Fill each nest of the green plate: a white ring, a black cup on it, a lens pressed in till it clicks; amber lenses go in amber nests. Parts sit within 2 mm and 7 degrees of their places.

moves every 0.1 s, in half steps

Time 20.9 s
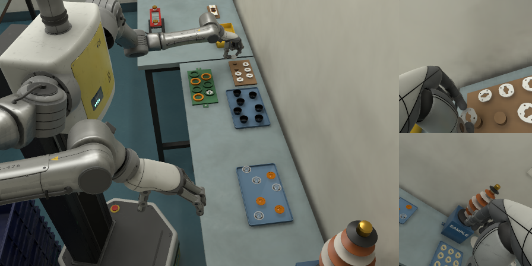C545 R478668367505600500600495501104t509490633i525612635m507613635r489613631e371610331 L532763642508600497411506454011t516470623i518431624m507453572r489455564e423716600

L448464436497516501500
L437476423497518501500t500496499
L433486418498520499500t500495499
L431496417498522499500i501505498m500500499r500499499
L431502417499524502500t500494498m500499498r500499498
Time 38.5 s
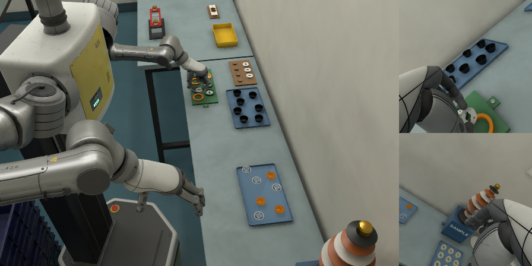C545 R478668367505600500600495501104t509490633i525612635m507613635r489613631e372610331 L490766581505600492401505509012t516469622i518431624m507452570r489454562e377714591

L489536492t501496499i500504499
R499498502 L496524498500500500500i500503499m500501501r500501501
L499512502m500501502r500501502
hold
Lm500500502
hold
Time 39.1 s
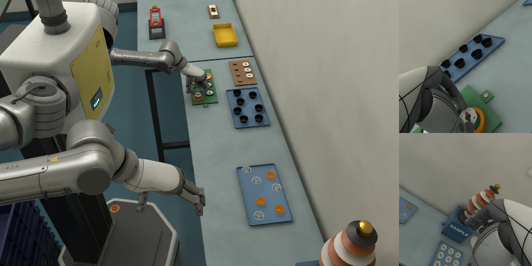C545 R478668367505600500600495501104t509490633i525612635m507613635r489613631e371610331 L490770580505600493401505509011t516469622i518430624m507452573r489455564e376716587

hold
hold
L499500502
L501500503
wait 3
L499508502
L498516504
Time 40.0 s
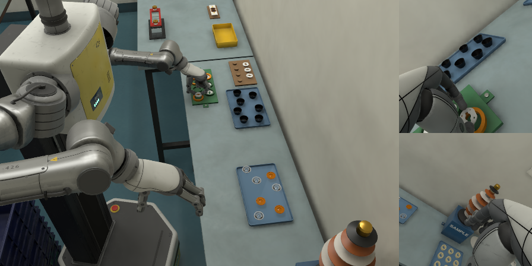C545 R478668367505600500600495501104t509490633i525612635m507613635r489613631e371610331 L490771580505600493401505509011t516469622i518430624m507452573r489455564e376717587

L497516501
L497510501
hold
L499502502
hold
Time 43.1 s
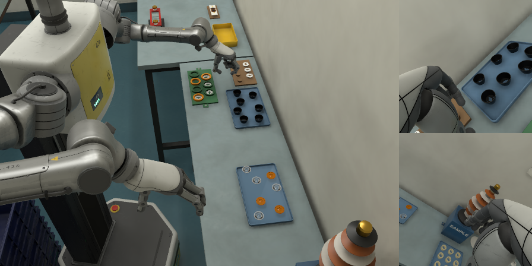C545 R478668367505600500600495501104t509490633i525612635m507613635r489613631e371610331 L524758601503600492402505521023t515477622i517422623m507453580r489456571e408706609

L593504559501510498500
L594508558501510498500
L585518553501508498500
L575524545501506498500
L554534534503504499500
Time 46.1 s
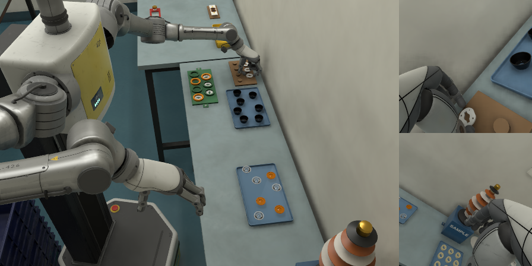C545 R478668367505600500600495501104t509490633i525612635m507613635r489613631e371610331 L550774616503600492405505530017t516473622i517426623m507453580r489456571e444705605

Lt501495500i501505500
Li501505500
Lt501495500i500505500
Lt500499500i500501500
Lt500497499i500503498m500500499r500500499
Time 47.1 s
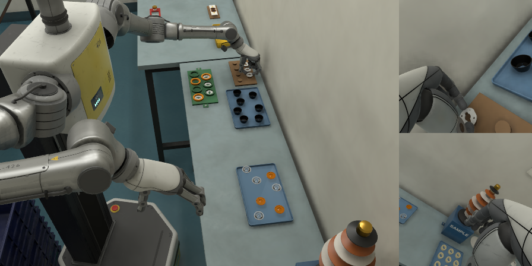C545 R478668367505600500600495501104t509490633i525612635m507613635r489613631e371610331 L550771616503600492405505529011t516469623i518431624m507453575r489456567e443704606

L481448494i500503499m500500497r500499497
L460444485500496500500
L433452477500492500500e415496522
L410464469498488499500m500500501e394504515
L395476463497486501500t500496499i501504498r500500501e383508505
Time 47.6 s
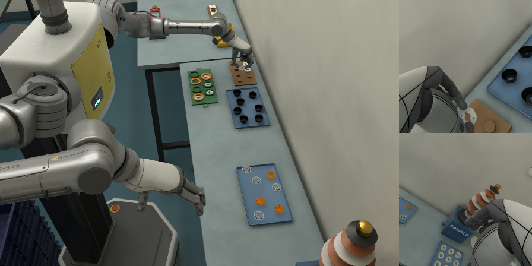C545 R478668367505600500600495501104t509490633i525612635m507613635r489613631e371610331 L538760612504600493403505524011t516469622i518430624m507453573r489455564e426702612

L388486460497486501500t500495499m499500500r499500500e380512494
L388496460499484502500i501505498m500500499r500500499
L386502459500484500500t500494498i501506498m500500498
L388506460500484500500t500494498m500499498r500499498
L388512460497486501500t500494498m500499498
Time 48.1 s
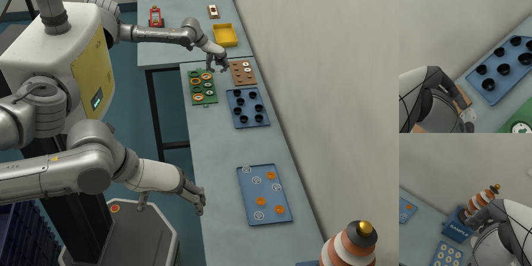C545 R478668367505600500600495501104t509490633i525612635m507613635r489613631e371610331 L509758602505600493401506510011t516469622i518430624m507452571r489455563e394706606

L396520464497488501500t500494498
L410530469499490502500
L433538477499492502500
L457544486500494500500t500495499i501505498
L479542493t500496499i500504498m500501501r500501501
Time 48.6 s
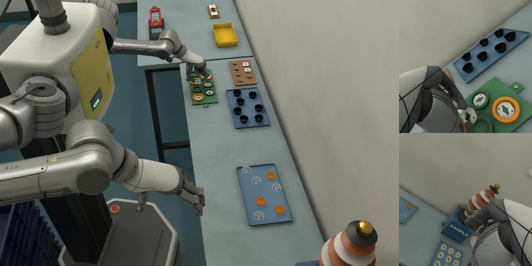C545 R478668367505600500600495501104t509490633i525612635m507613635r489613631e371610331 L489766595506600493400506501012t516469622i518430624m507452570r489454562e374710594

L490532497t500496499m500501502
L497518501t500496499i500504499r500501502
Lt500496499m500500502
hold
hold
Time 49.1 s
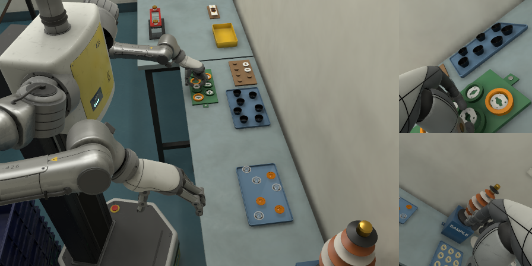C545 R478668367505600500600495501104t509490633i525612635m507613635r489613631e371610331 L488770595506600493400506501011t516469622i518430624m507453573r489455564e374712592

L500508500
L500516500
L499516502
L497510501
hold
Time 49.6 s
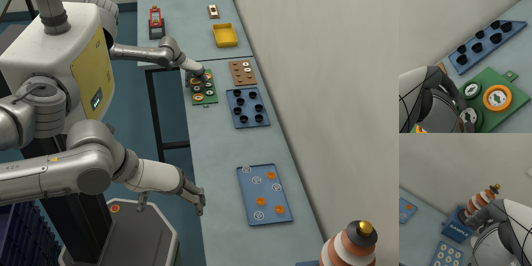C545 R478668367505600500600495501104t509490633i525612635m507613635r489613631e371610331 L488773595506600493400506501011t516469622i518430624m507453573r489455564e374713591

hold
L499500502
hold
Lt500497499i501503499
Lt500499500i500501500
Lt500501500i500499500
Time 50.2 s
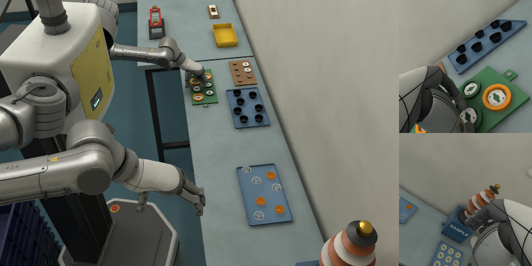C545 R478668367505600500600495501104t509490633i525612635m507613635r489613631e371610331 L488774595506600493400506501011t516469622i518430624m507453573r489455564e374713591

hold
Lt500502500i500498500
hold
Lt499504500i499497500
Lt499507500i499493500m500500502r500501502
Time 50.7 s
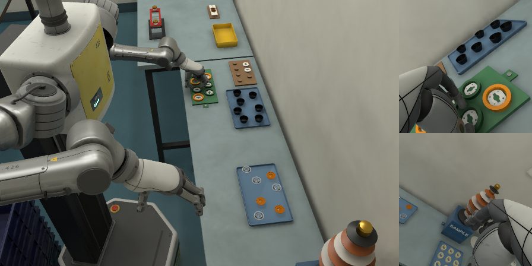C545 R478668367505600500600495501104t509490633i525612635m507613635r489613631e371610331 L488774595506600493400506501016t516472622i517427624m507453573r489455565e374713591

Lt499507500m500500504r500501504
Lt499506500i500496499m500500505r500501505
Lt499504500i500499499m500500504r500500504
Lm500500503r500500503
L500498500t500499500
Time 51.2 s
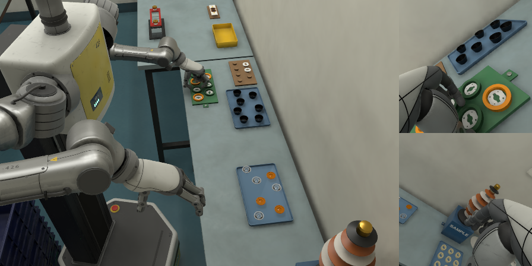C545 R478668367505600500600495501104t509490633i525612635m507613635r489613631e371610331 L488774595505600493400506501025t515479622i517422623m507453579r489456571e374713591

L500490500
L500482500
L501468503500498500500t500499500e500494504
L506458506t500499500e504492509
L524452520500496500500e521488525
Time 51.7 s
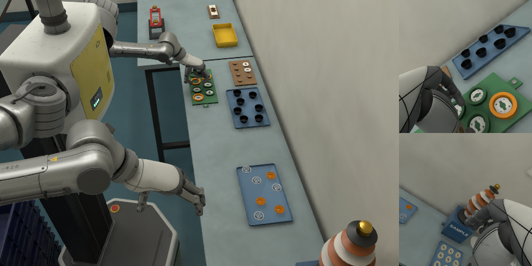C545 R478668367505600500600495501104t509490633i525612635m507613635r489613631e371610331 L489767595506600493400506500023t515477622i517422623m507453580r489456571e374712592

L543452535500496500500e540488535
L562460549499494502500e561494542
L575468559500494500500
L582480563500492500500
L584486564500490500500
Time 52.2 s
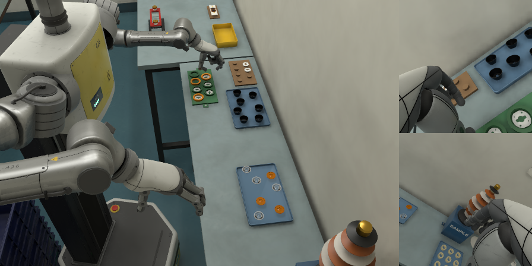C545 R478668367505600500600495501104t509490633i525612635m507613635r489613631e371610331 L507759609505600493400505494023t515477622i517422623m507453580r489456571e390710602

L584492564500490500500
L584494564501490498500
L583498565501490498500
L583502565503490499500
L581508564503490499500
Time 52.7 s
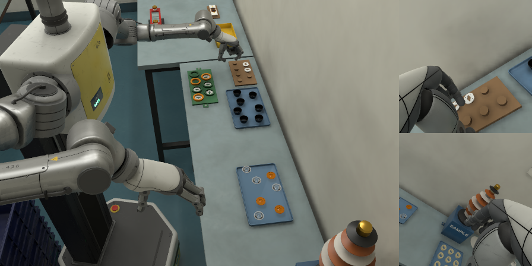C545 R478668367505600500600495501104t509490633i525612635m507613635r489613631e371610331 L530758626506600493401504485023t515477622i517422623m507453580r489456571e414709608

L580514562503490499500
L572520555501492498500
L561526547501494498500
L543532535503494499500
L527534521
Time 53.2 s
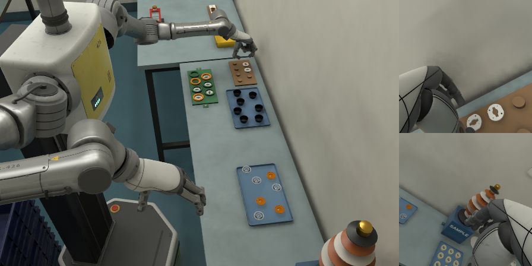C545 R478668367505600500600495501104t509490633i525612635m507613635r489613631e371610331 L546765638506600493402504479023t515477622i517422623m507453580r489456571e436707606

L511532508
L504524502
L498512499
hold
hold
hold
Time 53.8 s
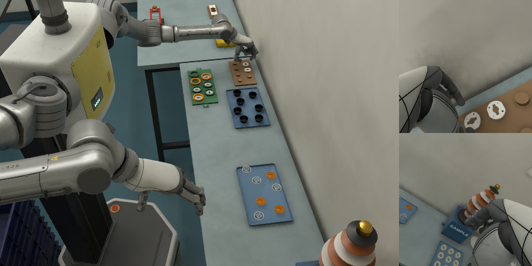C545 R478668367505600500600495501104t509490633i525612635m507613635r489613631e371610331 L547769639506600494402505479023t515477622i517422623m507453580r489456571e439708604

L498512499
L500524500501498498500
L500524500
L500514500
L498506499
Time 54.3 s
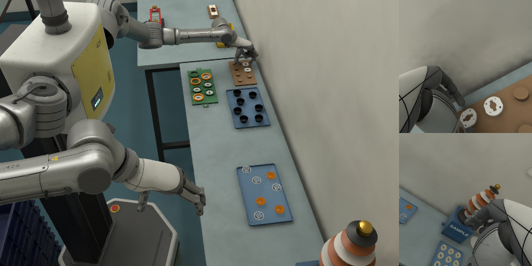C545 R478668367505600500600495501104t509490633i525612635m507613635r489613631e371610331 L548774639507600495403506478023t515477622i517422623m507453580r489456571e441710603

hold
hold
Lt500498500i500501500
Lt501495500i501505500
hold
Lt501495500i501505500
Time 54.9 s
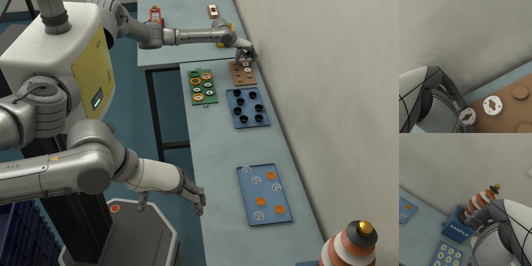C545 R478668367505600500600495501104t509490633i525612635m507613635r489613631e371610331 L548774639507600495403506478017t516473622i518426623m507453580r489456571e441710603

Lt501495500i500505500
Lt501495500
Lt501495500i500505500
Lt501495500i501505500
Lt500499500i500501500
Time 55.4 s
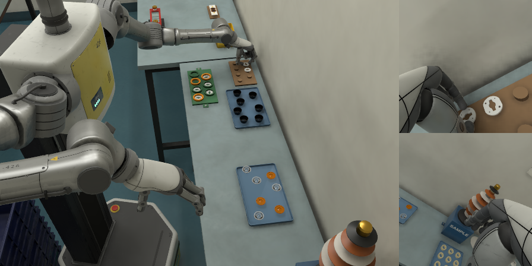C545 R478668367505600500600495501104t509490633i525612635m507613635r489613631e371610331 L548774639507600495403506478010t517468623i518430624m507453580r489456571e441710603

Lt501496498i501504498m500500498r500500498
Lt501495498i501505497m500500496r500500497
L498492499t501494498i501506497
L498482499i501506498m500500497r500500497
L496468500m500500497r500500497
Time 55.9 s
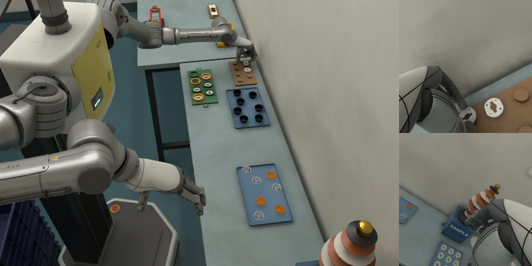C545 R478668367505600500600495501104t509490633i525612635m507613635r489613631e371610331 L548772639507600495403506478010t517468622i518430624m507453575r489456567e440710603

L492458498m500500497r500500497
L481450490500502500500m500500497r500499497
L462446482m500500497r500499497
L437454470
L419466461497502501500m500499498r500499498
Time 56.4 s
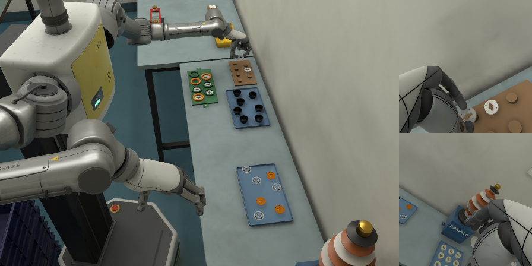C545 R478668367505600500600495501104t509490633i525612635m507613635r489613631e371610331 L538760635507600495402506479010t517468622i518430624m507453571r489455563e429708607

L407478454497504501500
L403486452498506499500e397508492
L400494450500506500500
L400500450499506502500
L400504450
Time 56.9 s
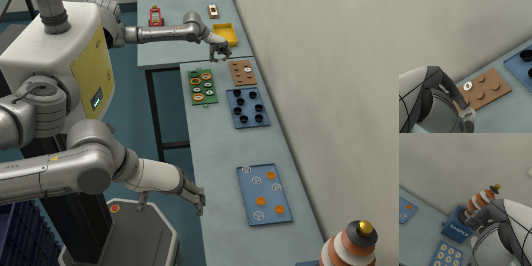C545 R478668367505600500600495501104t509490633i525612635m507613635r489613631e371610331 L513758622507600495402506483010t517468622i518430624m507452570r489455562e402710605

L401506451497504501500
L403512452497504501500
L408518455497504501500
L422528460499504502500
L437534468
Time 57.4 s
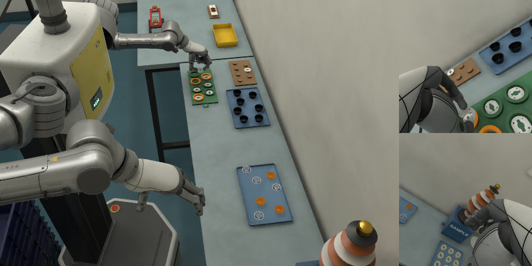C545 R478668367505600500600495501104t509490633i525612635m507613635r489613631e371610331 L491762611506600495401505486010t517468622i518430624m507452570r489455562e378709597

L459540480
L476540489498502499500
L488532496
L496522500
hold
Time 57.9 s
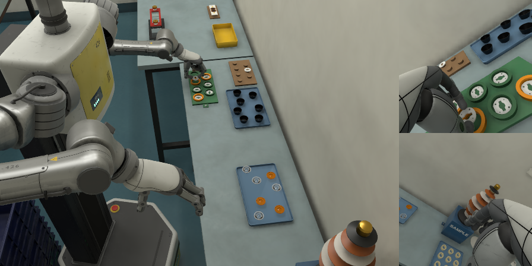C545 R478668367505600500600495501104t509490633i525612635m507613635r489613631e371610331 L486770609506600494401506487010t517468622i518430624m507452570r489455562e373711592

hold
hold
L498508499
L498516499
L497516501
L499510502
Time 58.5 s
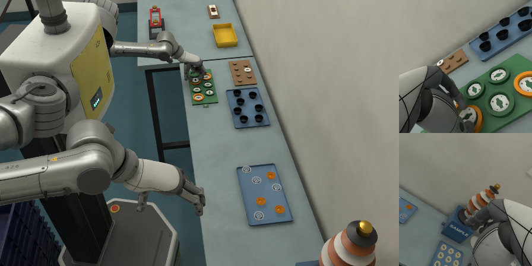C545 R478668367505600500600495501104t509490633i525612635m507613635r489613631e371610331 L486773609506600494401505487010t517468622i518430624m507452570r489455562e374712591

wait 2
L497500501
hold
Lt501496499i500505498
Lt500499500i500502500
L500498500t500501500i500499500
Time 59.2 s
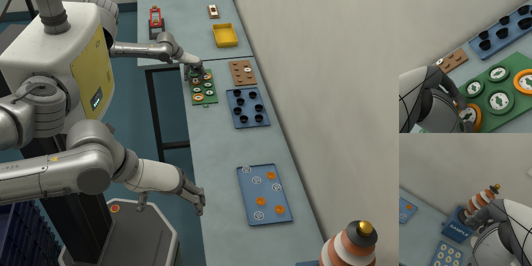C545 R478668367505600500600495501104t509490633i525612635m507613635r489613631e371610331 L486774609506600494401506487010t517468622i518430624m507452570r489455562e374712591

hold
Lt500501500i500498500
Lt499504500i499496500m500501503r500501503
Lt499507500i499494500m500501506r500501506
Lt499507500i499494500m500500507
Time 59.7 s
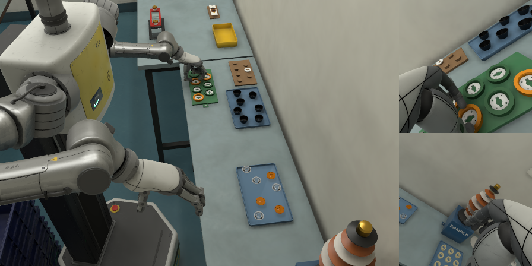C545 R478668367505600500600495501104t509490633i525612635m507613635r489613631e371610331 L486774609506600494401506487016t516472622i517426624m507453573r489455565e374712591

Lt499505500m500500506r500501506
Lm500500504
Lm500501503
hold
L497498501r500500501
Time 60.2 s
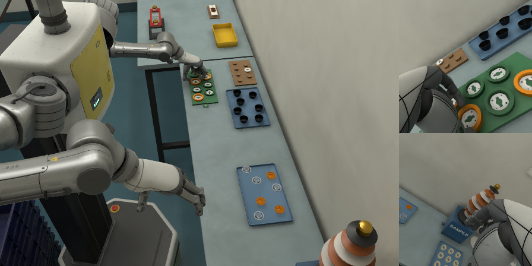C545 R478668367505600500600495501104t509490633i525612635m507613635r489613631e371610331 L486774609506600494401506487022t515477622i517422624m507453580r489456571e374712591

L497492501
L500482500
L504466502
L510454503
L529450509
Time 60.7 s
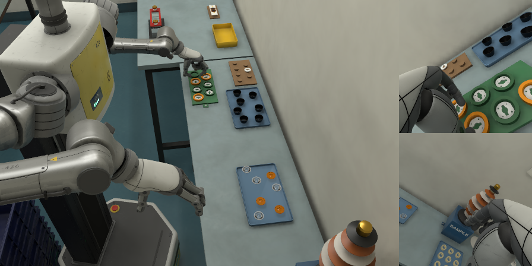C545 R478668367505600500600495501104t509490633i525612635m507613635r489613631e371610331 L488766609506600494401506487022t515477622i517422624m507453580r489456571e374710593

L554450518
L580458525500502500500e576500541
L596470529
L603482533500502500500
L603488533
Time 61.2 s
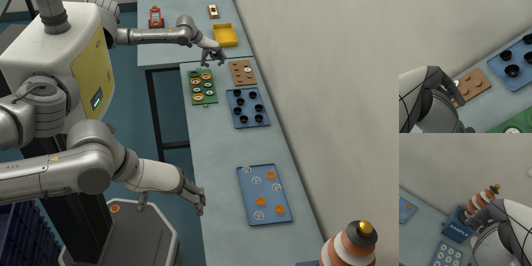C545 R478668367505600500600495501104t509490633i525612635m507613635r489613631e371610331 L510758616506600493401505488022t515477622i517422624m507453580r489456571e393709603

L602494530
L602498530501502498500
L603504533
L599510531
L592518527503502499500
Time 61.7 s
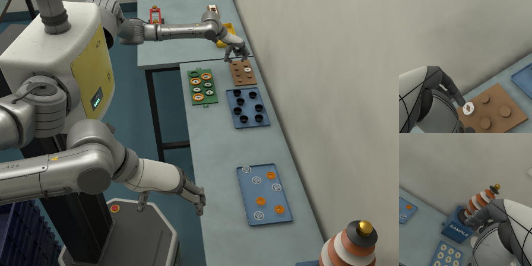C545 R478668367505600500600495501104t509490633i525612635m507613635r489613631e371610331 L537760624506600493401505489022t515477622i517422624m507453580r489456571e421708608

L578526524
L555534516
L534538509
L514534503
L502522501
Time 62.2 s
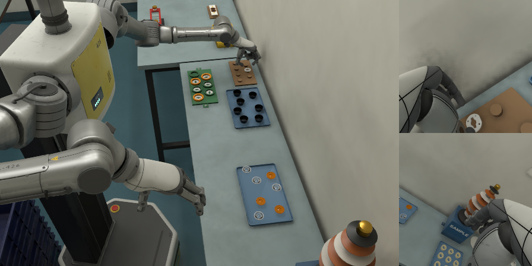C545 R478668367505600500600495501104t509490633i525612635m507613635r489613631e371610331 L549768628506600493401505490022t515477622i517422624m507453580r489456571e437709605

L497510501
hold
L498500499
hold
hold
hold
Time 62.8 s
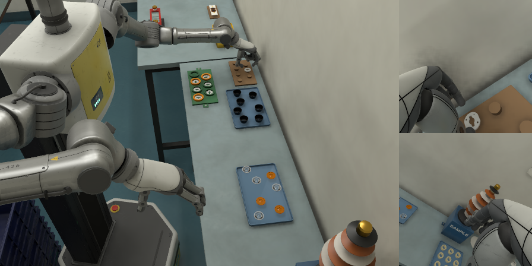C545 R478668367505600500600495501104t509490633i525612635m507613635r489613631e371610331 L549769628506600494401505490022t515477622i517422624m507453580r489456571e438709604

L498510499
L500522500
L500524500
L500514500
L498506499
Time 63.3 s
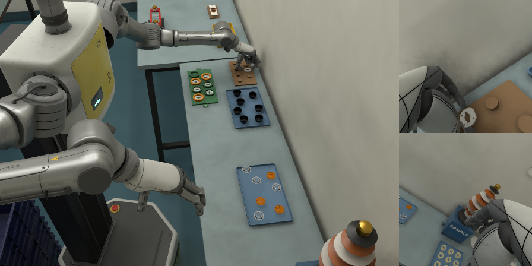C545 R478668367505600500600495501104t509490633i525612635m507613635r489613631e371610331 L549774628506600494401505490022t515477622i517422624m507453580r489456571e439711602

hold
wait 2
Lt500498500i500503500
Lt501495500i501506500
hold
Lt501495500i501506500
